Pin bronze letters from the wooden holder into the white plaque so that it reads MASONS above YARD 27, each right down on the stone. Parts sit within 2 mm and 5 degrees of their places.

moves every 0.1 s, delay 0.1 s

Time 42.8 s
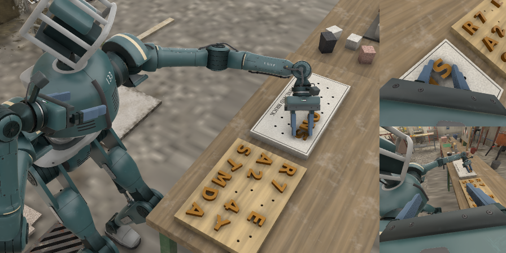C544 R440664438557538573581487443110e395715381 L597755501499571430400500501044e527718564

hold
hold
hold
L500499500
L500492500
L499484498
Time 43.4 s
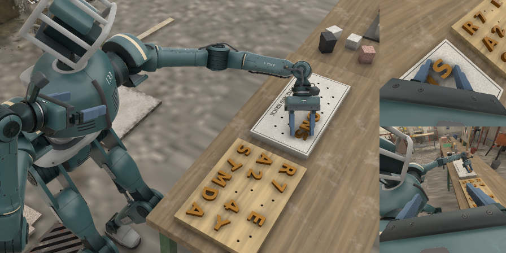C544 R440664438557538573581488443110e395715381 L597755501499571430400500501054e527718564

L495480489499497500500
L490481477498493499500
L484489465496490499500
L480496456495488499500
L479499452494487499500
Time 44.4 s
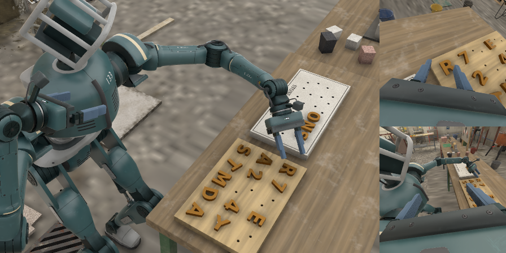C544 R440664438557538573581487443110e395715381 L582746467526563426405502468054e526718569

L481502457495488499500
L483506462496489499500
L490512477497492499500
L496515490
L500510498
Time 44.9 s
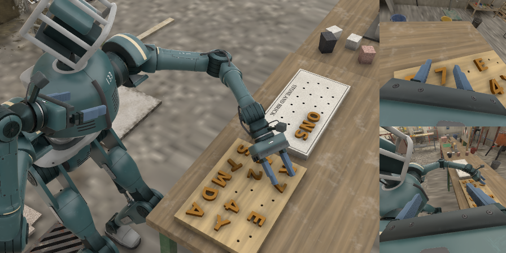C544 R440664438557538573581488443110e395715381 L573747447541557429413500450054e528721557

hold
L500500500
hold
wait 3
L502501501500500500489
L503503501
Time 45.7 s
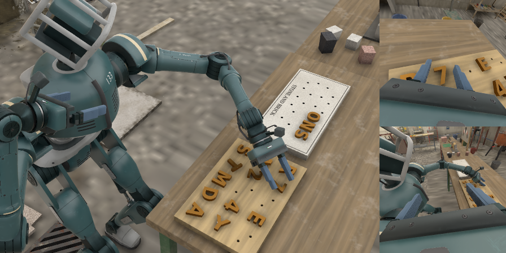C544 R440664438557538573581488443110e395715381 L573751446543556429414500448054e528722556

L503505501500499501500
L502507500
L501508500
L500508500
L500505500
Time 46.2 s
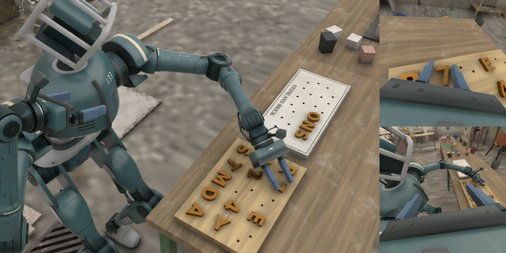C544 R440664438557538573581488443110e395715381 L574754446543556429415500448043e527723556

hold
hold
L500500500500500500460
L500500500500500500460
L500500500500500500460
L500500500500500500466
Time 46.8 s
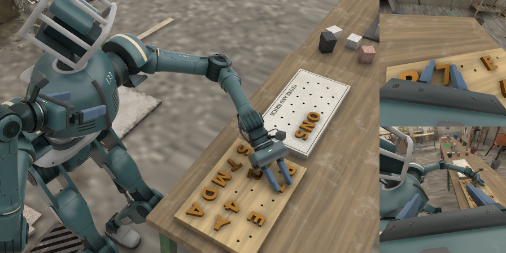C544 R440664438557538573581488443110e395715381 L574755446543556429415500448034e527724556

L500498500
L500491500
L500482501
L501475505
L502475512
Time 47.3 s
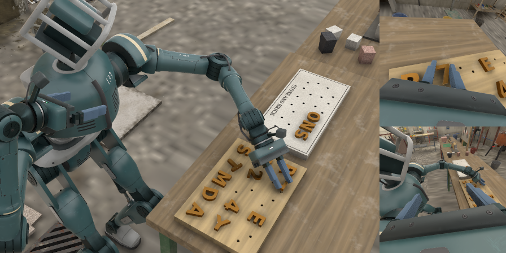C544 R440664438557538573581488443110e395715381 L574751446543556429415500448031e527722556

L504483529e498488525
L507494545
L509499553500500500500
L508501554
L508500554
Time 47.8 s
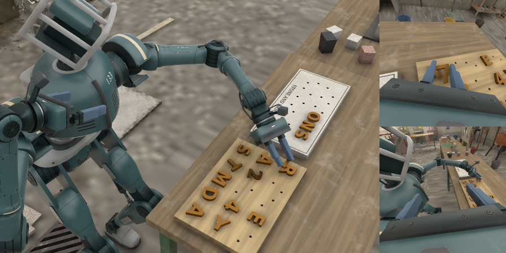C544 R440664438557538573581488443110e396715381 L577744464543556430415500448031e525718572

L509501556
L509501555
L509501555
L508500552
L508502547
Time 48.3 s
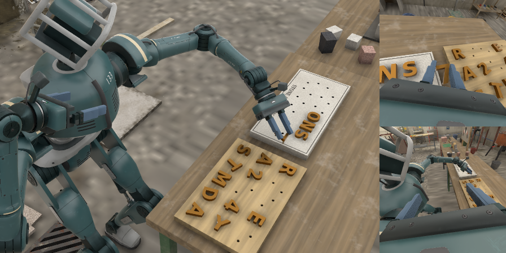C544 R440664438557538573581488443110e396715381 L582744493543556429415500448031e515714593

L506507533
L503512517500500501500
L501510506
hold
hold
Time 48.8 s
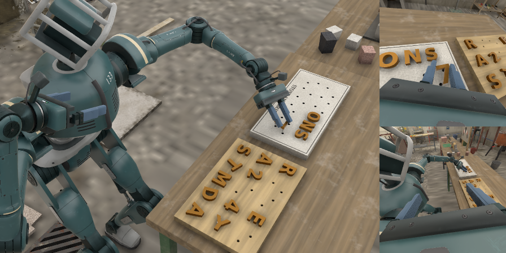C544 R440664438557538573581488443110e395715381 L584747508543556429415500448031e509712601

hold
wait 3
L501500500
L502502501
L502504501
L502505501
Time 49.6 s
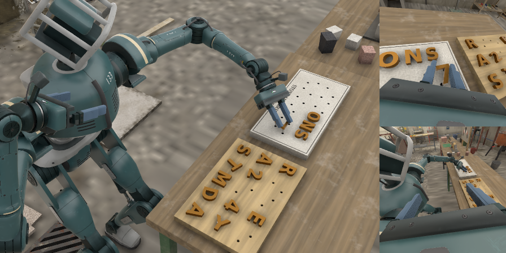C544 R440664438557538573581488443110e395715381 L585748509543556430415500448031e509712601

L501505500
L501505500
L500505500
L500505500
L500506500
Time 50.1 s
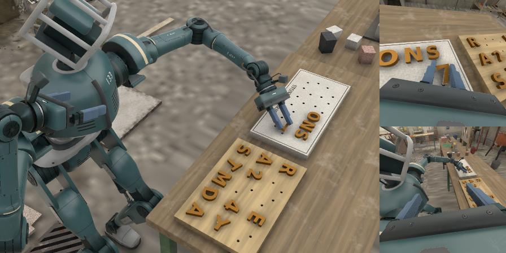C544 R440664438557538573581487443110e396715381 L585751509543556429415500448031e509713600

L501507500
L501507499
L501505500
L501504500
hold
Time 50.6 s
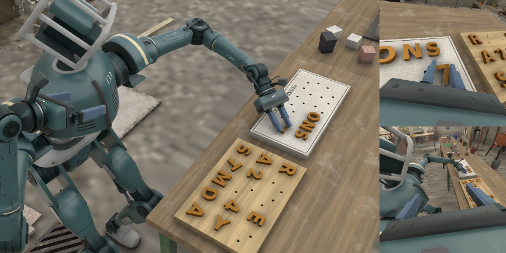C544 R440664438557538573581487443110e395715381 L585753509543557430415500448031e509713600

hold
L501502499500500500510
hold
hold
hold
L500496500
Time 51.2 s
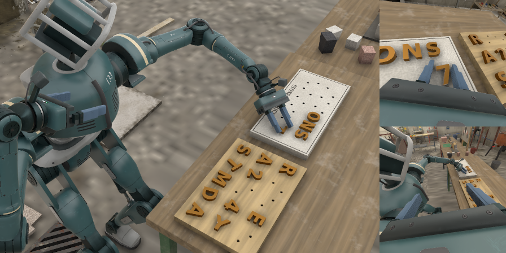C544 R440664438557538573581488443110e395715381 L585754509543556429415500448041e509714600

L499487500
L496480495
L488479485500499500500
L480485472500498500500
L473493463500497500500
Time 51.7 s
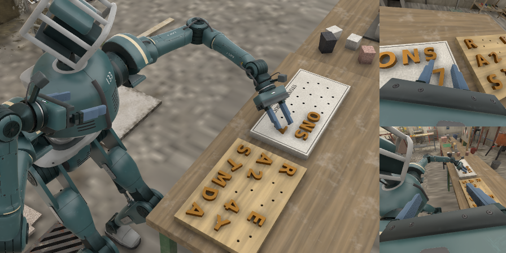C544 R440664438557538573581488443110e396715381 L583747506543556430415500447041e509713600

L470498458500497500500e512501486
L468499457500497500500
L469499458500496500500
L472502461500496500500
L478505469
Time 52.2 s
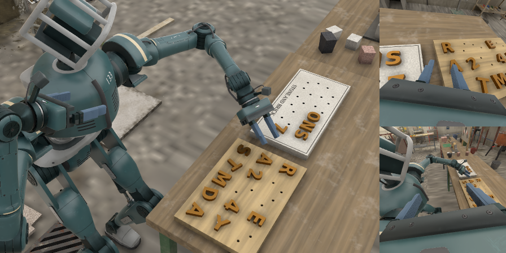C544 R440664438557538573581487443110e395715381 L567745484547557433418500443041e516715592

L487511482500499500500
L495512493
hold
L500502500
hold
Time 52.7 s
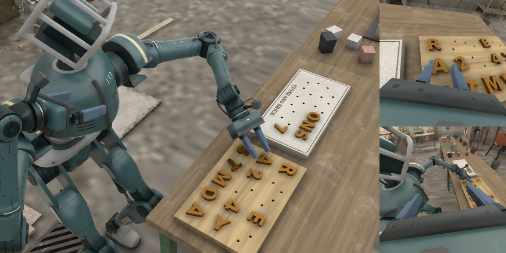C544 R440664438557538573581488443110e395715381 L561750475549557434420500441041e519718585

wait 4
L501502500500500500512
L501505499
L501507499
L501508499
L501509499
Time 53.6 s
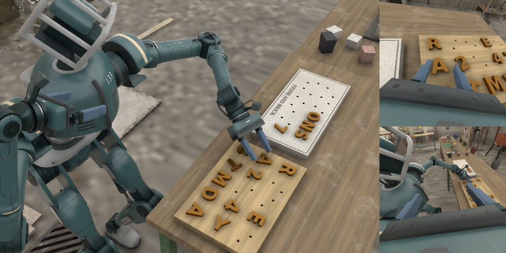C544 R440664438557538573581488443110e395715381 L561751475549557434420500441053e519719585

L500509500
L500506500
hold
hold
hold
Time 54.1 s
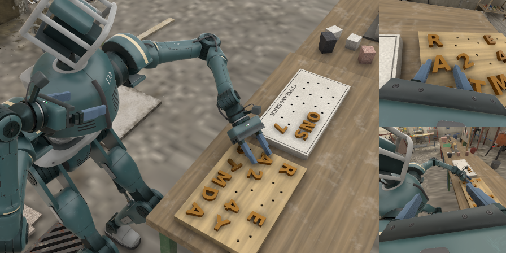C544 R440664438557538573581488443110e395715381 L561755475549557434420500441053e519720584

L500500500500500500460
L500500500500500500460
L500500500500500500460
L500500500500500500490
L500495500500500500490
L500487500500500500490
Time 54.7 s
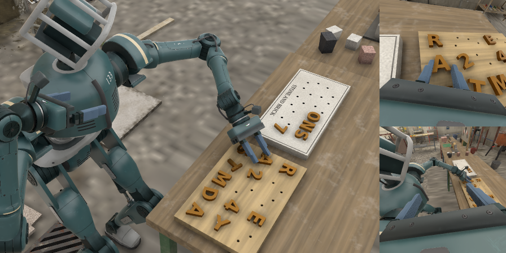C544 R440664438557538573581488443110e395715381 L561755475549557434420500441042e519720584

L500479501
L501475503
L508477513
L517485528
L523493539
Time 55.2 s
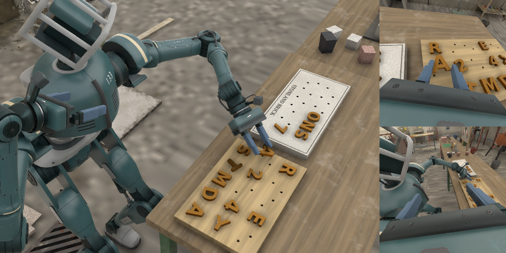C544 R440664438557538573581488443110e395715381 L563745477549557434420500441042e519717586

L525497544
L526500544
L527501545
L527501546
L526500546
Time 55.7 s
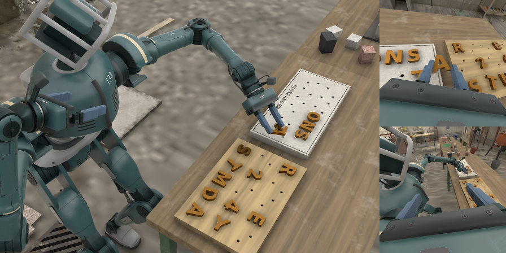C544 R440664438557538573581488443110e395715381 L576743500549557434419500441042e510712600

L526500545
L526500545
L526500545
L527501546
L527501545
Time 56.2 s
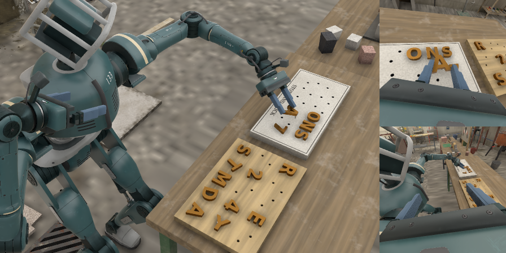C544 R440664438557538573581488443110e395715381 L590743524549557434419500441042e504709606

L526500545
L526500545
L526500545
L526500543501499500500
Re500500499 L525500541e514503486
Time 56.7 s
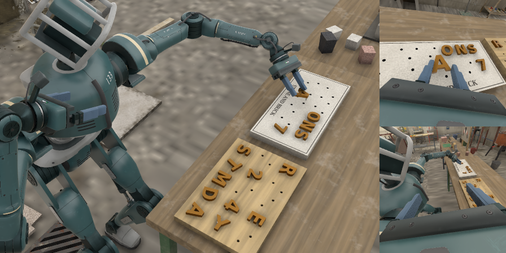C544 R440664438557538573581488443110e395715381 L604743548549556433419500441042e505710605

L519503532
L512508520
L505512509
L502506503500500500500
hold
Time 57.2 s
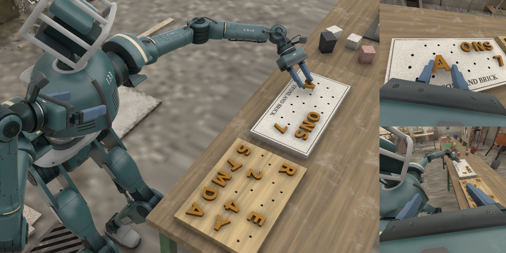C544 R440664438557538573581488443110e395715381 L612746563549557434420500440042e510712599

hold
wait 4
L499501500
L498503500
L498505500
L498505500500501500500
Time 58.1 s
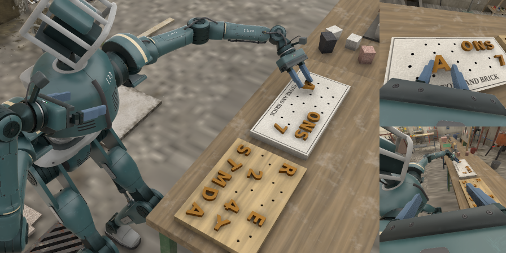C544 R440664438557538573581488443110e395715381 L612747563549557434420500440042e510712599

L499505500
L500505500
L500506500
L500506500
L500505500
